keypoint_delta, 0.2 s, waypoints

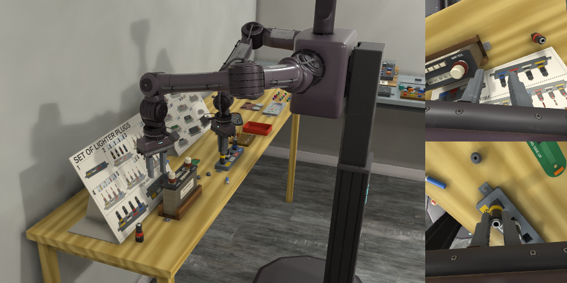R 46 780 1720, 0 100 0, -54 0 84, 17. L -170 670 1308, 0 100 1, -74 1 -67, 36. Base. Camera 1661, 0 40 92, 100 -1 0

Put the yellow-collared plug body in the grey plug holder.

R500500500498499505503499497 L476530455499500499498501499 B500500500
